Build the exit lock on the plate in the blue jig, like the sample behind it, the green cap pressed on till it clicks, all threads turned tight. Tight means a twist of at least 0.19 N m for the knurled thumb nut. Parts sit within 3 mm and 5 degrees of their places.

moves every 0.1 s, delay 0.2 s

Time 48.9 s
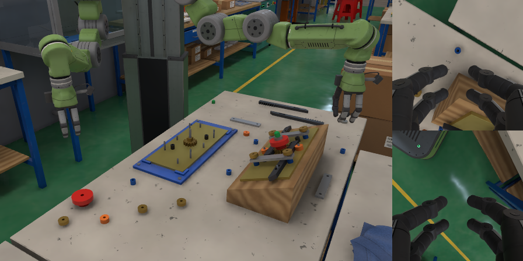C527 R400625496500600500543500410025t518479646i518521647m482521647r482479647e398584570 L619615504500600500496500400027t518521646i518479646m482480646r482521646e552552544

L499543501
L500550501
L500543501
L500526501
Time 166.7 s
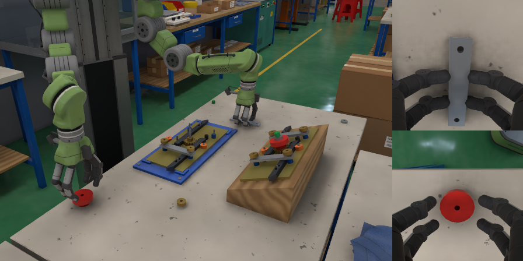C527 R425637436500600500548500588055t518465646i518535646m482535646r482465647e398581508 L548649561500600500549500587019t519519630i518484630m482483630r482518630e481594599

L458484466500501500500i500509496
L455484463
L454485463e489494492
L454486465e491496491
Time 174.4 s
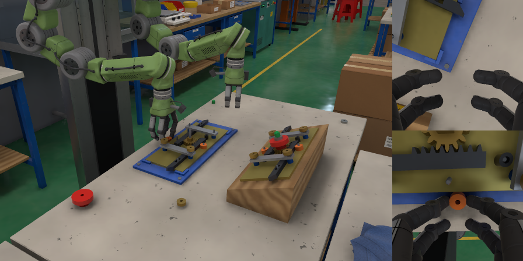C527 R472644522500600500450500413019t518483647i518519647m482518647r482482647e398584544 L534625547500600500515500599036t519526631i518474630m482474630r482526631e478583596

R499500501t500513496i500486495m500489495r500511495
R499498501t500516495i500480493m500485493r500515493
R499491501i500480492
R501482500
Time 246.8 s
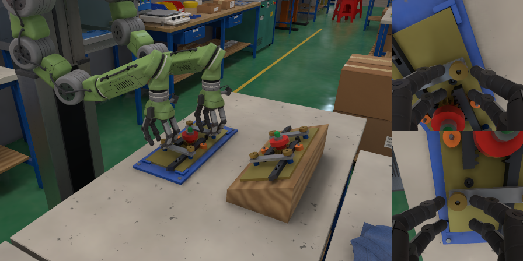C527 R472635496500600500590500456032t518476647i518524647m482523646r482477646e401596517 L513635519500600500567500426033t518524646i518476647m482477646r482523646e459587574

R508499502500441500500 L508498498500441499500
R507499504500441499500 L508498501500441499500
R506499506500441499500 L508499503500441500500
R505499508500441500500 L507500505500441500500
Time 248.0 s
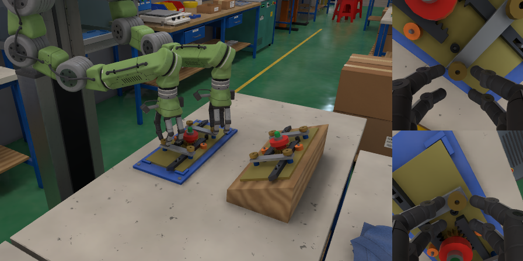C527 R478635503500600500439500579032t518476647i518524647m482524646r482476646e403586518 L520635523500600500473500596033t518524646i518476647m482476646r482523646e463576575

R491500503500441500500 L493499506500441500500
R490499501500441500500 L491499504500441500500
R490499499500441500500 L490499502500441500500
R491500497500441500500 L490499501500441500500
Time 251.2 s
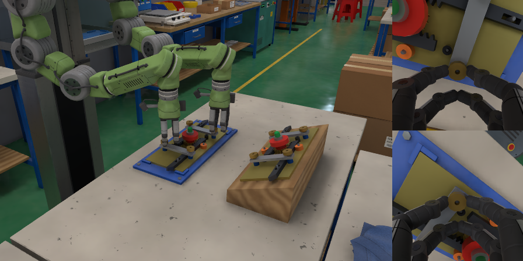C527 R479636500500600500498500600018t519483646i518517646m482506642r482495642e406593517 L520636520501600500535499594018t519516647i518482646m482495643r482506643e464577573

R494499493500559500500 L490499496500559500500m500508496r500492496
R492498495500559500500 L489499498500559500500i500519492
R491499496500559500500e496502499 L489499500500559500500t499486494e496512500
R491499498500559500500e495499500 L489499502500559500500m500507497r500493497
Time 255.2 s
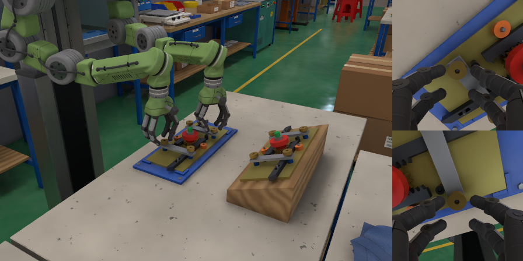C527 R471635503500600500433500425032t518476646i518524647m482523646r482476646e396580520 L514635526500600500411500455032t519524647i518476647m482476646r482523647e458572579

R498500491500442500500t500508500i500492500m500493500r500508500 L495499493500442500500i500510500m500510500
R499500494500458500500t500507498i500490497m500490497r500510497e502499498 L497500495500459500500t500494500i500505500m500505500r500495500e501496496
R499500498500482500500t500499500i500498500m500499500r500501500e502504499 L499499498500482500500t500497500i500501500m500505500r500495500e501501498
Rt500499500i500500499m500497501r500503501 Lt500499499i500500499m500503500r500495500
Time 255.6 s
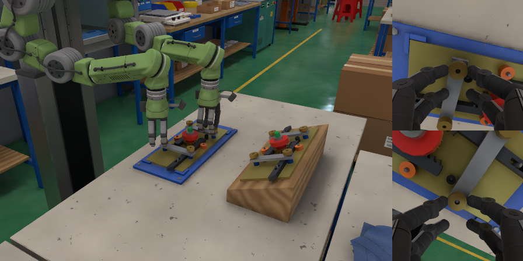C527 R470636499500600500513500401022t519481647i518519647m482518646r482481646e395579519 L511636523500600500475500403022t519519647i518481647m482482647r482520647e457568578

R499499501t500499501m500499502r500501502 Lt500492497i500512496m500509497r500491497
R499499501500501500500m500497501r500503501 L499500501500501500500t500484493i500524490m500520491r500481491
R500499504500518500500t500509497i500486496m500490496r500510496 L500499503500518500500t500477490i500533484m500528485r500473485
R500500507500542500500t500518493i500474490m500478489r500522489 L501499507500542500500i500531485m500520489r500481489
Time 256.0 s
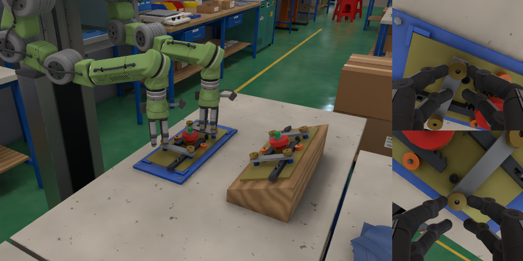C527 R470636499500600500520500402023t519480647i518520646m482515647r482485647e395580519 L511636522500600500483500401020t519518647i518482647m482489645r482512645e457569577

R501500509500555500500t500523489i500466483m500472483r500528483 L504499508500555500500t500479491m500516491r500484492
R502499510500558500500i500469484m500480488r500521488 L506499507500559500500t500481492i500528487m500515493r500486493
R504499508500559500500t500523489i500467483m500480488r500521488 L507499506500560500500t500482492i500527488m500513493r500487494
R506499507500560500500t500522490m500480489r500520489 L507499504500559500500i500526488
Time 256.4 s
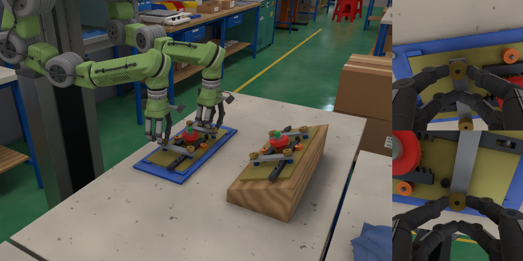C527 R470636502500600500459500409017t518483646i518517646m482505642r482495642e396582519 L513636525500600500428500430018t519517646i518483646m482496642r482506642e457571578

R507499505499559500500i500468484 L508499502500559500500t499483493i500525489m500512494r500488494
R508499504500559500500 L508499500500559500500m500511494
R508499502500559499500 L507499498500559500500i500524490r500489495
R508499500500559499500t500521491i500468484m500481490r500519490 L507499496500559500500t500484494m500510495
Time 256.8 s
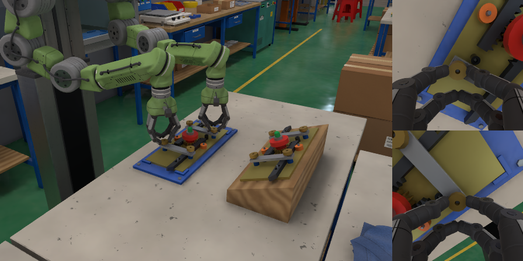C527 R473636504500600500403499475017t518483646i518517646m482505642r482495642e398587519 L516636526500600500401500512018t519517646i518483646m482496643r482507643e459574578

R507499497500559500500 L505499494500560500500r500490495
R507499496500559500500t500520491i500469485m500482490r500518490 L504499493500560500500i500523490
R506499494500559500500i500471486m500483491r500517491 L502499492500559500500t500485494i500523491m500509496r500491496
R504499493500559500500t500519492i500472487m500484492r500516492 L500499492500559500500t500486494i500521491m500508496r500492496
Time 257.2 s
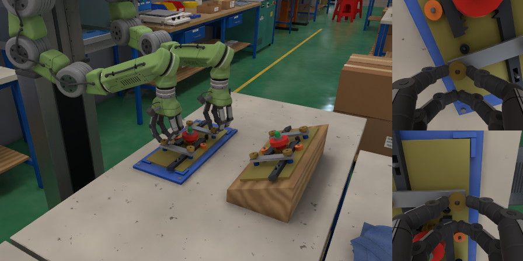C527 R477636503500600500419500559017t518483646i518517646m482505643r482495643e403590519 L520636524500600501447500585018t518517647i518483647m482496643r482507643e462575576

R502499492500559500500t500518492m500485492r500515492 L498499492500559500500i500521492m500507497r500493497
R500499492500559500500i500473487 L496499492500559500500t500487495i500520492
R498499492499559500500t500517493i500473488m500486493 L494499493500559501500
R496499492499559500500i500474488r500514493 L492499494500559501500m500506497r500494497
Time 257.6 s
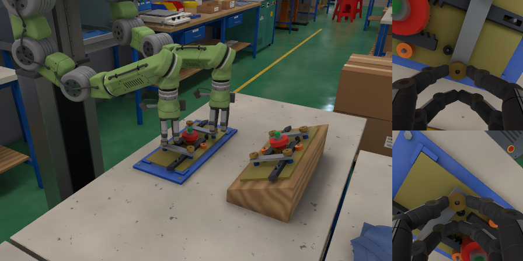C527 R479636500500600500496500600017t518483646i518517646m482505643r482494643e406593517 L520636520500600500533500595018t518517647i518482647m482495643r482507643e463577573

R494499493500559500500 L491499496500560500500i500519493
R493499494500559500500m500487493e498503498 L490499497500559500500t500487495
R492499495500559500500t500516493i500475489r500513493e496500499 L489499499500559500500
R490499497500559500500 L489499502500559500500
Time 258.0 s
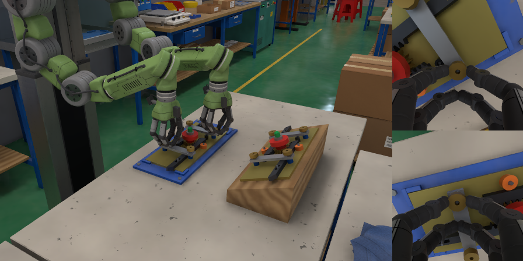C527 R477636497500600500575500566017t518483646i518517646m482505643r482494643e406597516 L518636517500600500594500534019t518517647i518483647m482495643r482507643e463579572

R490499500500559500500e493500501 L490499504500559500500t500487495i500518493m500505497r500495498
R490499501500559500500t500514494i500477490m500489494r500512494e492496502 L491499505500559500500t500488496i500516494m500504498
R490499503500559500500t500507498i500490497m500495498r500505498e493498502 L492499507500559500500t500495498i500507498m500502499r500498499
R491499505500559500500t500499500i500501500m500500501r500499500 L493499508500559500500t500501500i500501500m500500501r500501500
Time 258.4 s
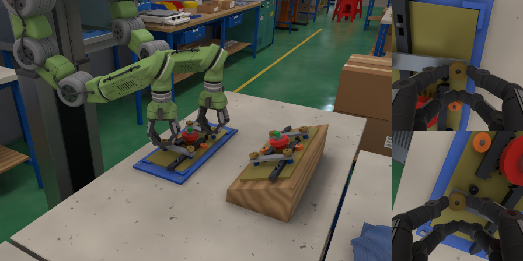C527 R474636495500600500599500483018t518483646i518517646m482505643r482494643e403597516 L514636518500600500585500448019t519517647i518483647m482495643r482507643e460583573

R494499505500542500500m500501500 L496499507500541500500t500501500i500499500m500499500
R497499502500518500500t500498500i500501500m500501500r500499500 L498499503500517500500t500501500i500498500m500499500r500502500
Rt500498500i500501500m500502500r500498500 Lt500501500i500497500m500498500r500502500
Rt500496500i500503500m500504500r500497500 L499500500t500503500i500496500m500496500r500504500
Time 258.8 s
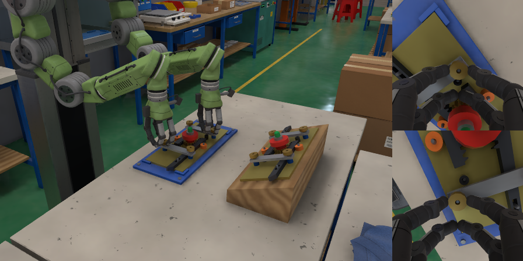C527 R471636497500600500564500423022t518481646i518519647m482507644r482492643e400599517 L512636520500600500532500405022t519520648i518482647m482494644r482509643e458587575

Rt500494500i500506500m500512502r500488502 L499500501500500500500t500506499i500494499m500487502r500510502
Rt500496500i500504500m500513502r500487502 L500499501t500504499i500496499m500486502r500511502
Rt500499500m500512502r500488502 Lt500501499m500488502r500510502
Lm500493502r500507502
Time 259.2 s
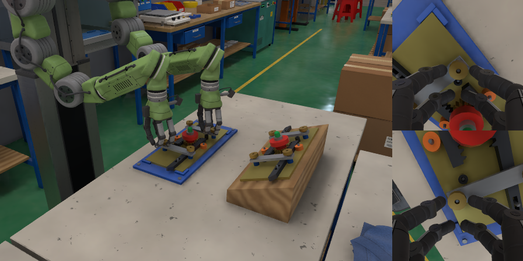C527 R471636497500600500564500423031t518476647i518523647m482514645r482486644e400599517 L511636520500600500531500405031t519524647i518477647m482487644r482515644e458587575

R502499499500484500500m500504501r500496501 L500499498500485500500m500496501
R504498497500460500500 L502498495500461500500e505499494
R506498496500446500500 L504498494500446500500e506499493
R508499497500442500500 L506499495500442500500
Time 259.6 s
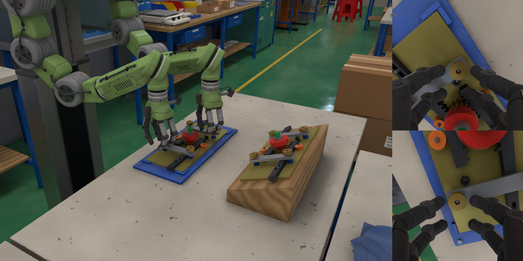C527 R472636496500600500576500435032t518476647i518524647m482523646r482477646e401598517 L512636520500600500547500412032t519524646i518476646m482477646r482523646e459587575

R509499500500441500500m500501500 L507499496500441500500
R508499502500441500500 L507499498500441500500
R507499504500441499500 L508498501500441499500
R507499505500441499500 L508499503500441499500
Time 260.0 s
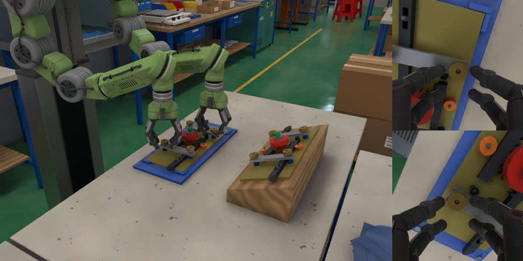C527 R475636496499600500599501517032t518476647i518524647m482523646r482476646e404594516 L515636517500600500598500479032t519524646i518476646m482477646r482523646e461585572

R505499507500441499500e503488502 L507500504500442500500e503496500
R504499508500441500500 L506499505500442500500
R502499509500441500500 L505499507500441500500
R500499510500441499500 L504500509500441500500
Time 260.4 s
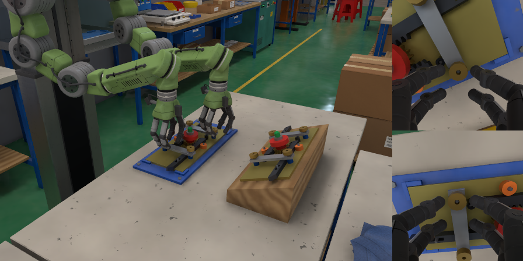C527 R478635498500600500548500588032t518476647i518524647m482524646r482476646e405590516 L519635518500600500578500562032t519524646i518476646m482476646r482523646e463581572

R498499509500441499500 L502499509500442499500
R496500509500441500500 L499499509500442499500
R495499508500441500500 L497499510500441500500
R493499507500441500500 L496499509499441500500
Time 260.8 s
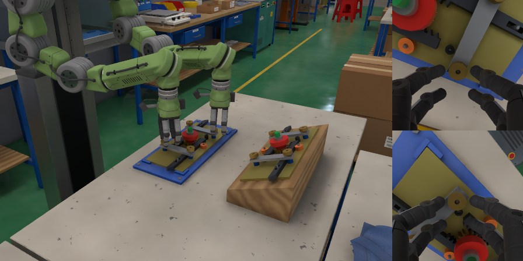C527 R478635501500600500462500593032t518476647i518524647m482524646r482476646e404586518 L520635522500600500501500600032t519524646i518476646m482476646r482523646e464579574

R492500505500441500500 L495499508500441500500
R491500503500441500500 L493499507500441500500
R490499502500442500500 L492499505500442500500
R490499500500441500500 L490500503500442500500
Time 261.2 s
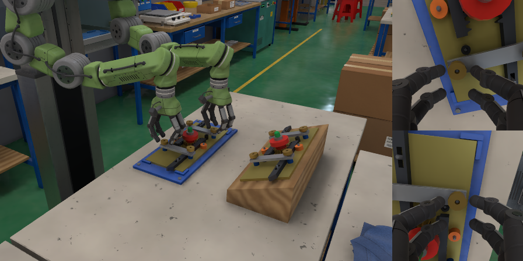C527 R476636504500600500404500528032t518476647i518524647m482524646r482476646e401583519 L519635525500600500423500564032t519524646i518476646m482476646r482523646e462577577

R491499497500441500500 L490499501500441500500
R491500496500441500500e493497500 L490499499500441500500e498496501
R492500494500441500500 L491499497500441500500
R494499493500441500500i500499500e497502499 L492500496500442500500
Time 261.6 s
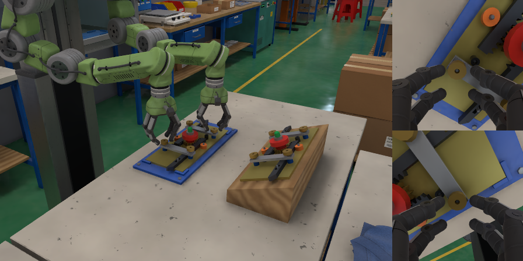C527 R472635503500600500417500444032t518476647i518524647m482524646r482476646e397580520 L515635526500600500402500481032t519524646i518476646m482476646r482523646e458574579

R496499492500441500500t500506500i500493500m500494500r500505500e499501498 L493500495500442500500t500494500i500506500m500506500r500494500e499497499
R498500492500441500500t500511500i500489500m500489500r500511500 L494500493500441500500t500489500i500511500m500511500r500490500
R499500494500457500500t500504499i500493498m500494499r500506499e502501498 L496500494500456500500t500497499i500506499m500506499r500494499e501488496
R499500498500480500500t500511496i500483493m500484494r500516494e502506499 L498500498500481500500t500489496i500517494m500517494r500483494e501490498
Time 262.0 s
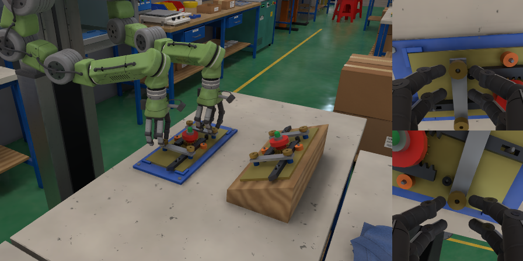C527 R470635500500600500492500400026t518479647i518521647m482522646r482478646e395580519 L512636524500600500452500412027t519521646i518478646m482479646r482521647e457572578

Rt500518491i500472486m500476488r500524488 L499500501500496500500t500482491i500528486m500525487r500474487
Rt500522489i500468483m500473485r500527485 Lt500477489i500532483m500528484r500472484
Rm500482490r500518490 Li500531484m500519489r500481489
R499499503500516500500t500523489i500467483m500481490r500519490 L500498503500515499500t500477489i500532484m500519489r500480489
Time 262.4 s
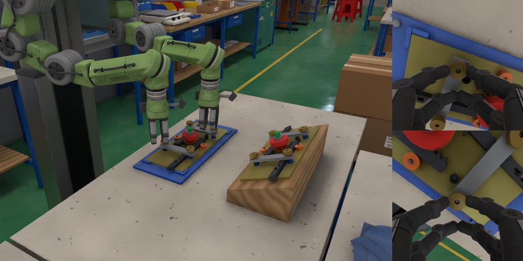C527 R470636499500600500521500402018t518483646i518517646m482506641r482494641e395580519 L511636523500600500479500402018t519517646i518483646m482494641r482505642e457569577

R499500506500539500500 L502499506500539499500m500519490
R501499509500554500500 L504499507500553500500
R502499509500558500500 L505499507500557500500
R504500508500558500500 L507499505500558500500
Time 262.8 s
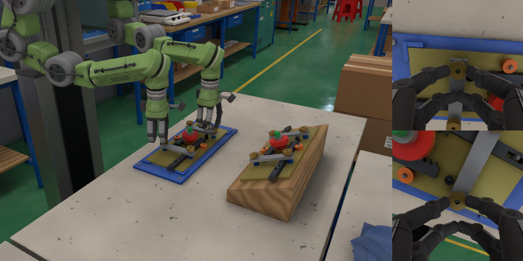C527 R470636501500600500483500402017t518484645i518517646m482505642r482495641e395582519 L512636524500600500444500417018t519516645i518483646m482495641r482505642e457570578

R505499507500558500500e504504500 L508499504500558500500e506510499
R506499505500559500500 L508499502500558500500
R508500503500559500500 L508498500500558500500
R508499501500558499500 L507499497500558500500
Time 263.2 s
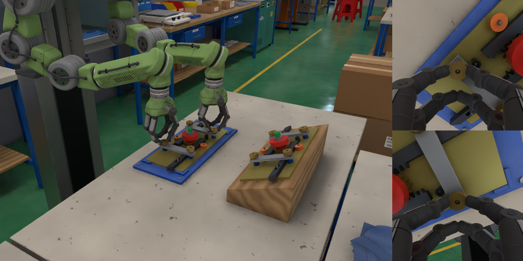C527 R472636504500600500413500450017t518483646i518517646m482505642r482495641e397585519 L515636526500600500401500489017t519516645i518483646m482495642r482505642e458574579

R508499500500558499500 L506499496500558500500
R507499498500559500500 L505498494500558500500
R506499496500559500500 L504499493500558500500
R505499494500558500500 L502499492500558500500
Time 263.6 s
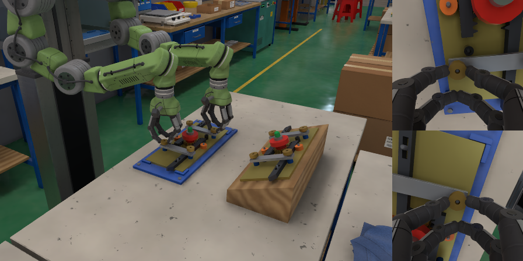C527 R476636504500600500406500535017t518484646i518517646m482505642r482495641e401588519 L519636525500600500427500569018t519516645i518483646m482495642r482505642e461576577

R504499493500558500500e506502498 L499498491500558500500e505507493
R502499492500558500500 L497499491500558500500
R500499492500558500500 L496499492500558500500
R498499492499559500500 L494498493500558500500
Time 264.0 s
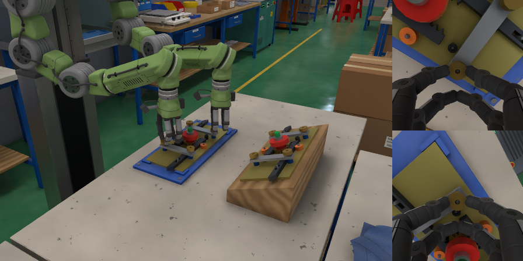C527 R479636501500600500468500595017t518484646i518517646m482505642r482495641e405591518 L521636522500600500506500600017t519516645i518483646m482495642r482505642e463578574

R496499492499559500500 L492498494500558500500
R495499494500552500500 L492499495500552500500
R495499495500542500500 L492499497500543500500
R495499497500536500500 L492498499500537500500
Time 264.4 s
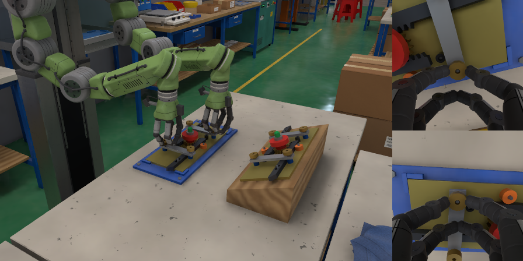C527 R478636497500600500552500586017t518484646i518517646m482505642r482495641e406594516 L519636518500600500580500560017t519516645i518483646m482495642r482505642e463580572

R495499497500535500500 L493498500500534500500
R494499498500535500500 L493499501501534500500
R494499499499535500500 L493499502501535500500
R494499500499535500500e497500500 L493499502500535500500
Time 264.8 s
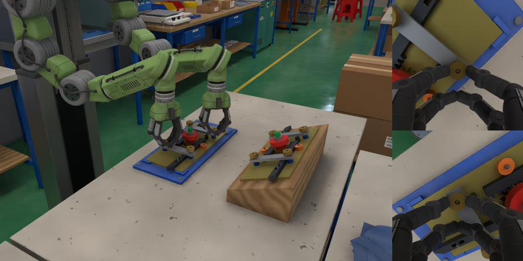C527 R476636496500600501589500545017t518484645i518517646m482505642r482495641e405596516 L516636517500600500600500509017t519516645i518483646m482495642r482505642e462582572

R494499500500535500500e496497500 L493498503500535500500
R494499501500535500500e496498500 L493499504500535500500
R494499501500535500500e496499501 L494499504500535500500
R494499502500535500500e496499501 L494499504501535500500
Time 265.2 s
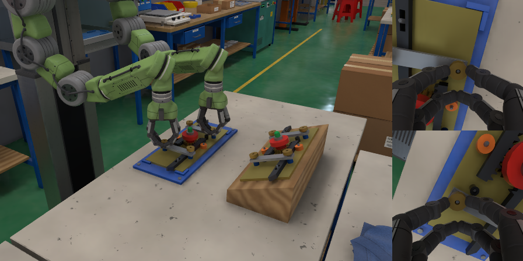C527 R474636495500600500600500494017t517483646i518517646m482505642r482495641e403597516 L514636518500600500591500458018t520517646i518483646m482495642r482505642e461584573

R494499503500535500500e496499501 L495499505501535500500
R494499504500535500500 L496499505500535500500
R495499504500535500500i499466482 L496499506500535500500
R496499503500527500500 L495499503500526500500
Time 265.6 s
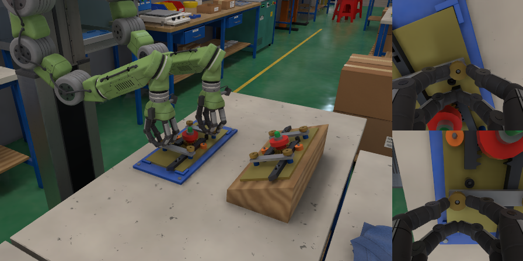C527 R472636496500600500584500446018t516483646i518517646m482505642r482495641e401597517 L512636519500600500558500419018t521517646i518483646m482495642r482505642e459587574

R497499501500513500500t502522490i499467483m500482490r500518490 L495499500500512500500t498479491i501528485r500481490
Rt500510496i499484494m500491496r500509496 Lt499490496i501514494m500509495r500491495
Rt499499500i500501500m500499500r500501500 Lt500501500i500499500m500500501r500499500
Rt499498500i500502500m500501500r500499500 Lt500501500i500499500m500499500r500501500
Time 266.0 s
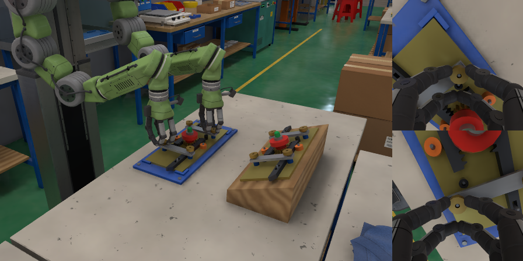C527 R472636498500600500564500423016t518484646i518516646m482505642r482495641e401598517 L513636521500600500531500405015t520516646i518486645m482495642r482505642e459588575

Rt499498500i500502500m500501500r500499500 Lt500502500i500499500m500499500r500501500
Rt499498500i500502500m500502500r500498500 L496499499t499501500i500499500m500498500r500502500
Rt499497500i500502500m500503500r500497500 Lt499502500i500498500m500497500r500503500
Rt501494500i500504499m500511502r500489502 Lt499505500i500494500m500489502r500511502
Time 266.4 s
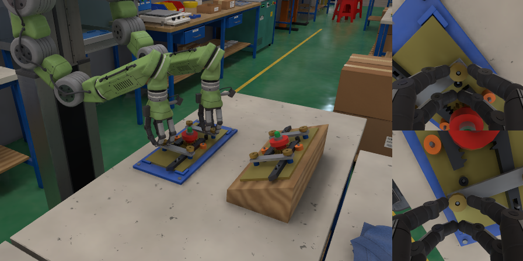C527 R471636497500600500564500423023t517481646i518520647m482508643r482493642e400598517 L512636521500600500531500405022t521520646i518482646m482493642r482507643e459588575

Ri500504500m500512503r500487503 Lt499506500i500494500m500488503r500513503
Rt502498500i500502500m500512503r500488503 Lt499503500m500488503r500512503
Rr500492502 Lt499500500i500498500r500508502
Rm500505501 Lm500495501
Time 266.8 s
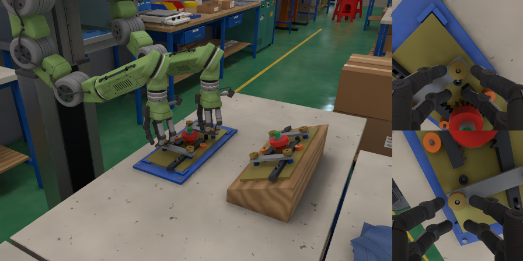C527 R471636497500600500564500423032t517475646i518524646m482517645r482483645e400598517 L511636520500600500531500405032t519525646i518477646m482483645r482517645e458588575

Rt500500501
hold
Rr500499501 Lr500501500
hold
R500494500500495500500 L499493501500496500500
R501485499500486500500 L498482502500488500500e502497498
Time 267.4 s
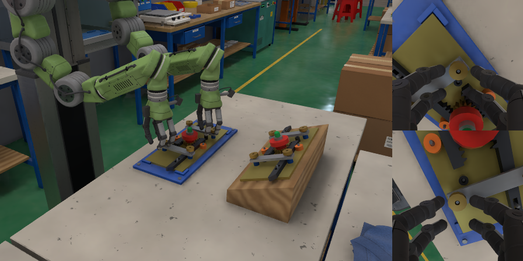C527 R471636497500600500564500423032t518476647i518524647m482524646r482477646e400598517 L511636520500600500531500405033t519524646i518476646m482476646r482523646e458588575

R503483498500472500500e503492499 L496481504500475500500e500495500
R504490498500459500500 L494490505500462500500
R506497498500452500500 L492497506500453500500
R506498498500448500500 L492498506500449500500
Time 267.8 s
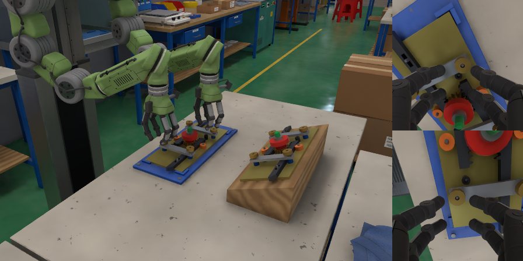C527 R472631496500600500584500446032t518476647i518524647m482524646r482476647e402595517 L510630521500600500556500417033t519524646i518476646m482476646r482524646e458587575

R506498497500446500500 L492498506500447500500
R506498497500445500500 L492499506500446500500
R506498497500445499500 L492499506500447501500
R506498497500445499500 L492499506500447501500
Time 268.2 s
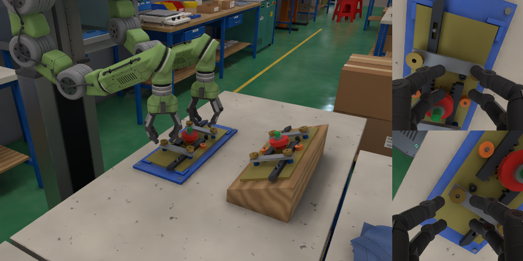C527 R475630495499600500598501522032t518476647i518524647m482524646r482476647e404591516 L507630524501600500598499479033t519524646i518476646m482476646r482524646e455585578

R506499497500445500500 L493499506500446500500
R506498498499446500500 L492499506500446500500t500501500i500499500m500498500r500502500
R506498498500446499500 L492499506500447500500t500502500i500498500
R506498497500445500500i500501500 L492499506500447500500
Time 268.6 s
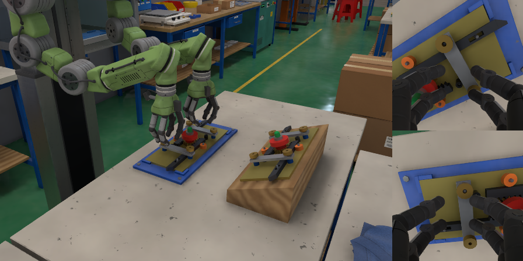C527 R478630494499600500550500587032t518476647i518524647m482524646r482476647e406587515 L504629526500600500582500557033t519524646i518476646m482476646r482524646e452582581

R506498497500445500500t500498500i500502500m500502501r500498500 L492498506500447500500
R507498498500445499500e504495499 L492498506500447500500e495496506
R507498497500446499500m500502500 L492499506500447500500
R506499497500446500500i500501500 L492499506500446500500
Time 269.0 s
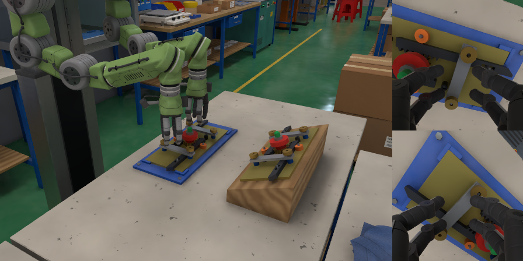C527 R481630492499600500469500595034t518475647i518525647m482524647r482476647e409583514 L501629528500600500516500599036t519526646i518474646m482474646r482525646e449579584

R506498497499445500500 L492499506500446500500
R506498497500445499500 L492499506499447500500
R506498497500446499500e503496498 L492499507500447500500e495497506
R506499497500446499500e503501499 L492500506500447500500e495501505
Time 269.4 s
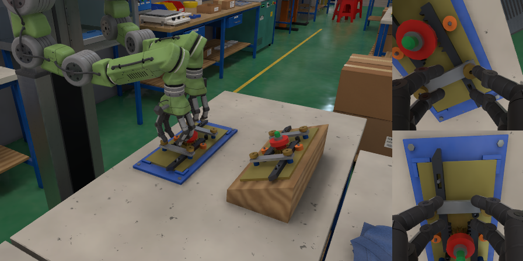C527 R484629491499600500409499542036t518474647i518526647m482526646r482474647e411579513 L498629531501600500440500580037t519526646i518474646m482474646r482526646e446576587

R506499497500445500500 L492500506500447500500e495503505
R506498497500445500500e505494498 L492499506500446500500e496505505
R506498498500445500500e502499499 L492499506500446500500e495505505
R506500498500445500500 L492500506500447500500e495504505
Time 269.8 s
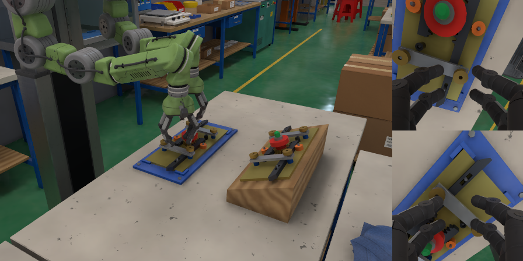C527 R487629489500600500407500462036t518474647i518526647m482526646r482474647e414577512 L495629533500600500401500512037t519526646i518474646m482474646r482526646e443576590

R507498497500449500500e505494498 L492499505499450500500e496503505
R505499497500455499500e504499498 L493500505500455500500e496500505
R503502498500464499500 L495502505500465500500e497501503
R502503499500474500500 L496503503500475500500e499504502
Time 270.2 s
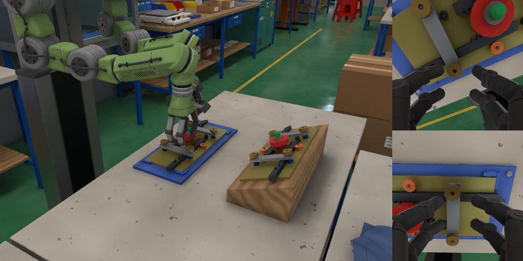C527 R490629488500600500462500408036t518474647i518526647m482526646r482474647e417575511 L492629536500600500420500440037t519526646i518474646m482474646r482526646e441578592

R501503500500484500500 L497503502500485500500e500505500
L498501501500493500500
hold
hold
